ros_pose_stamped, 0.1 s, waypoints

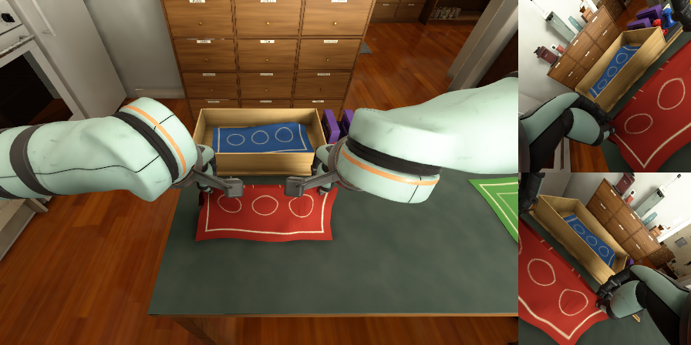R 509 -101 89, 0 0 -100, 100 -3 0, 0, tips 11 37 102, 19 45 104, 3 52 105. L 517 88 81, -1 0 -100, -100 3 1, 0, tips 15 -37 102, 18 -49 105, 3 -46 104. Base. Head 0 28. Camera 266 0 403, 67 0 -75, 0 -100 0
right_pose: {position: {x: 0.5089, y: -0.1008, z: 0.0894}, orientation: {x: -0.718, y: -0.696, z: 0.000, w: 0.003}}
right_gripper: {position: 0.0000}
right_thumb: {thumb_x: 0.0113, thumb_y: 0.0375, thumb_z: 0.1019}
right_index: {index_x: 0.0187, index_y: 0.0451, index_z: 0.1038}
right_middle: {middle_x: 0.0027, middle_y: 0.0516, middle_z: 0.1052}
left_pose: {position: {x: 0.5168, y: 0.0879, z: 0.0811}, orientation: {x: 0.697, y: -0.717, z: -0.003, w: 0.003}}
left_gripper: {position: 0.0000}
left_thumb: {thumb_x: 0.0146, thumb_y: -0.0374, thumb_z: 0.1024}
left_index: {index_x: 0.0176, index_y: -0.0491, index_z: 0.1051}
left_middle: {middle_x: 0.0033, middle_y: -0.0463, middle_z: 0.1042}
base: {forward: 0.0000, left: 0.0000, turn_left: 0.000}
head: {pan: 0.002, tilt: 0.488}

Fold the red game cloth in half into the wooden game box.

right_pose: {position: {x: 0.5126, y: -0.1002, z: 0.0952}, orientation: {x: -0.707, y: -0.707, z: -0.007, w: -0.004}}
right_thumb: {thumb_x: 0.0162, thumb_y: 0.0611, thumb_z: 0.0885}
right_index: {index_x: 0.0164, index_y: 0.0289, index_z: 0.0953}
right_middle: {middle_x: 0.0037, middle_y: 0.0399, middle_z: 0.1003}
left_pose: {position: {x: 0.5198, y: 0.0885, z: 0.0862}, orientation: {x: 0.706, y: -0.708, z: 0.004, w: -0.006}}
left_thumb: {thumb_x: 0.0169, thumb_y: -0.0615, thumb_z: 0.0880}
left_index: {index_x: 0.0162, index_y: -0.0288, index_z: 0.0952}
left_middle: {middle_x: 0.0039, middle_y: -0.0382, middle_z: 0.1001}
base: {forward: -0.0001, left: 0.0000, turn_left: 0.000}
head: {pan: 0.005, tilt: 0.488}
